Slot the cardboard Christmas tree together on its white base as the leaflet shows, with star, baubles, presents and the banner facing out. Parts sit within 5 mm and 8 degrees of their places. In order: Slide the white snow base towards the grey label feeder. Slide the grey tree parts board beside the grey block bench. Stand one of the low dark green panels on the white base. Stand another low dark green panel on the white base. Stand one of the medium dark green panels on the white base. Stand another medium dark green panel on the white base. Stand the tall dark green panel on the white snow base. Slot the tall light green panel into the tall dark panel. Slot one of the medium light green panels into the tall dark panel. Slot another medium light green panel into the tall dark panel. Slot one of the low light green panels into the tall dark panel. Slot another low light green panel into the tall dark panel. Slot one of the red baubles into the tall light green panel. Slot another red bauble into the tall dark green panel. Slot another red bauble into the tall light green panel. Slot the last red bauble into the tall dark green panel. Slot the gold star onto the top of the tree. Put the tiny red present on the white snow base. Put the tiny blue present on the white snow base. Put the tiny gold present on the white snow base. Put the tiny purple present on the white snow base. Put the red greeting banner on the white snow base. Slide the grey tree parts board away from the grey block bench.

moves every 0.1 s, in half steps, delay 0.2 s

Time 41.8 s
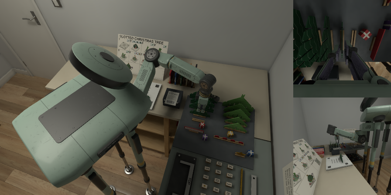C550 R564750429500600500466500406014e493687483

R500500500498502499486
hold
R500500500500500500500
hold
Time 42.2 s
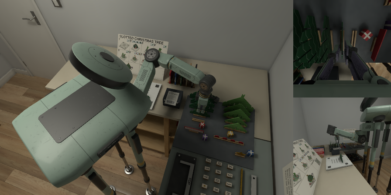C550 R565751429500600500466499406013e493688484

hold
hold
hold
hold
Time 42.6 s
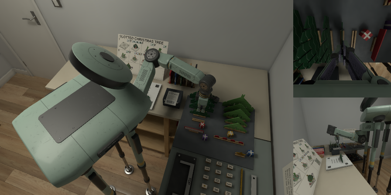C550 R565751429500600500466500406002e493688484

R500482500
R497462501
R489440509
R477428518
